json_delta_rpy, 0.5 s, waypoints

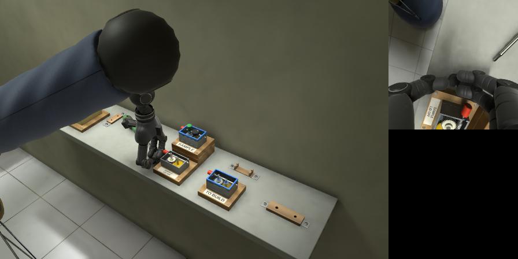R 565 -396 17, 0 0 -100, 96 28 0, 12, tips 0 -19 158, 15 16 160, -15 16 160. Base. Camera 0 -1021 758, 63 49 -60, 59 -81 -4

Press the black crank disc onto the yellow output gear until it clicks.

{"arm": {"position": {"x": -19.3, "y": -34.7, "z": 100.1}, "rotation": {"roll": -0.2, "pitch": 0.1, "yaw": -12.2}, "grip": 0.00, "thumb": {"thumb_x": 0.0, "thumb_y": 3.0, "thumb_z": -1.3}, "index": {"index_x": 0.0, "index_y": -3.8, "index_z": -2.1}, "middle": {"middle_x": 0.0, "middle_y": -2.8, "middle_z": -1.2}}, "base": {"forward": 0.1, "left": 0.0, "turn_left": 0.0}}
